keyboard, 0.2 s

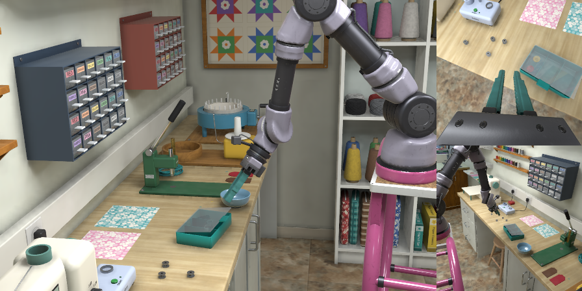R 11 626 1513, -59 78 -22, -15 17 97, 18. Camera 801, -1 29 96, 100 3 0

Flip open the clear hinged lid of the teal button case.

> d11 f31 w16 i3 e8
